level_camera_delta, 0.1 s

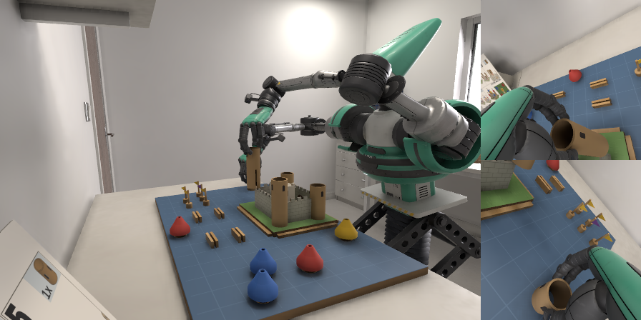R 38 286 1141, 0 100 0, -76 0 -65, 37, tips 16 17 125, 24 69 126, 6 69 126, -10 43 56, -22 41 51. L 35 128 897, 2 100 -5, 69 2 72, 36, tips 15 -17 125, 24 -69 126, 6 -68 125, -10 -43 56, -22 -42 51. Base. Camera 347, 0 18 98, 100 3 0

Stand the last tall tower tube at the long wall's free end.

R500500500500500500485t500510499i499495499m500495499r500500500l501499501 L501507501500500500485t501488498i499506499m500505498r500500500l501500500 B500500500
